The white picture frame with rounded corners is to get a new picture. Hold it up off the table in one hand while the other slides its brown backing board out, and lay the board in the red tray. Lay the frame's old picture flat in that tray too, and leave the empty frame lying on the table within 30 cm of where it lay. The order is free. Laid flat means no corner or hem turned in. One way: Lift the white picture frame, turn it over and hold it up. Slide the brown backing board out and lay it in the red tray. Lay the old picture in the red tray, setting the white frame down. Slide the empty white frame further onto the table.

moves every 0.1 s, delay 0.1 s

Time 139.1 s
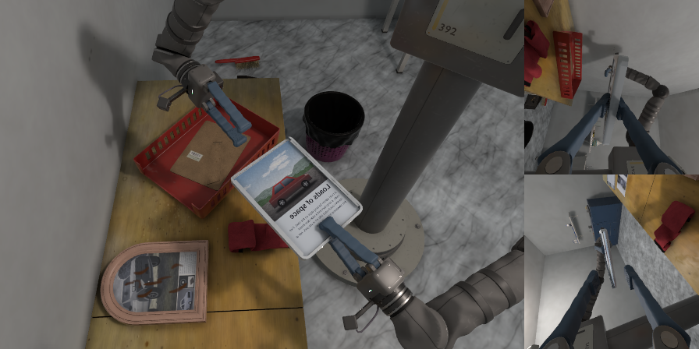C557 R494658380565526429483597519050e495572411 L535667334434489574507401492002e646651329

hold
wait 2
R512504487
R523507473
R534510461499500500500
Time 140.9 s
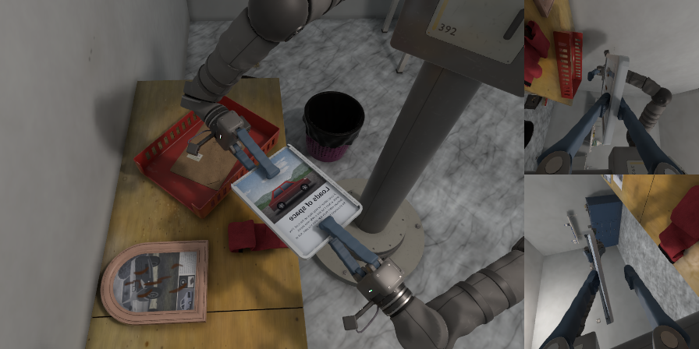C557 R508675364566524429484597518050e508590392 L535667334434489574507401492006e646651329

R483499519
R486484515
R490469511
R495469506
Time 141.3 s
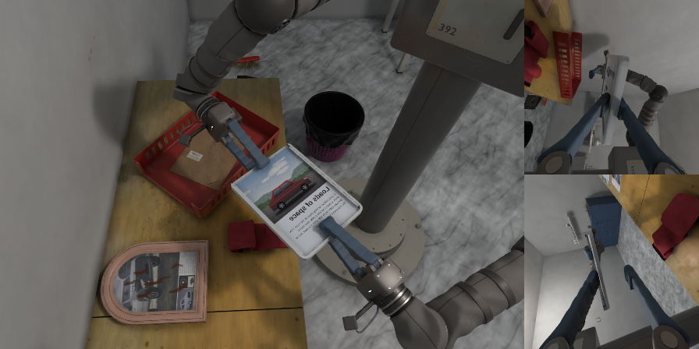C557 R504673369566524429484597518050e504589396 L535667334434489574507401491005e646651329

R498480503
hold
hold
hold
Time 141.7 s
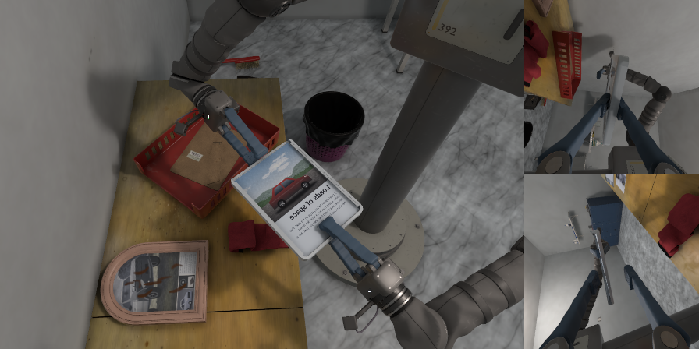C557 R503667370566525429484597519050e504582397 L535667334434488574508401491003e646651329

hold
R509499489 L500500500500500500490
R519498478500500501500
R528497469
R530498467
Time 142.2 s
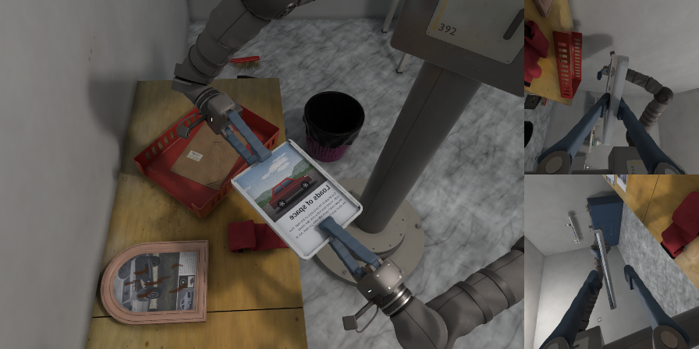C557 R507666365566525429483597519050e509581393 L535667334434489574507401491003e646651329

R525505472
R519514479
R511522488
R504525496
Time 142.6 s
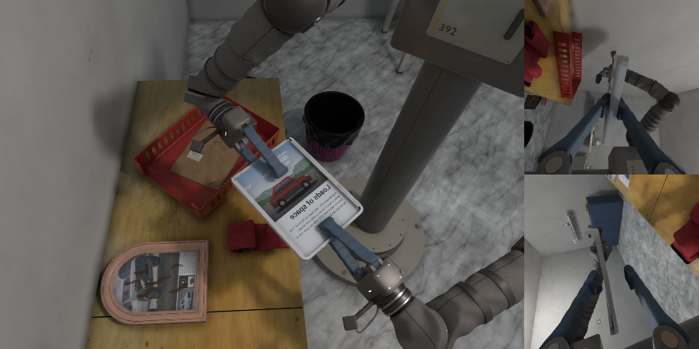C557 R514668358566525429483597519050e515582387 L535667334434489574507401491002e646651329

R498520502
R494513507
R491507511
R490504512
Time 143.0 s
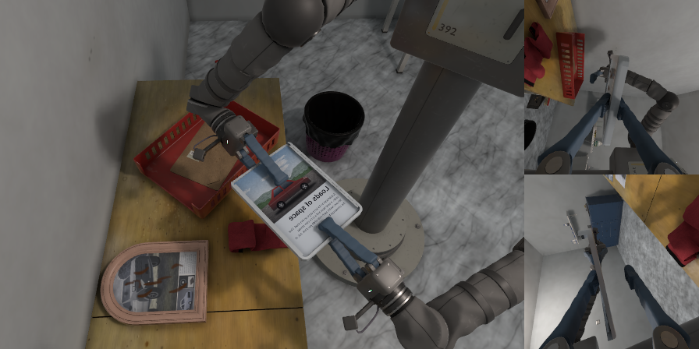C557 R514674358566525429483597518051e515588387 L535668334434491574506400493003e646651328

R491502510
R494501507
hold
hold
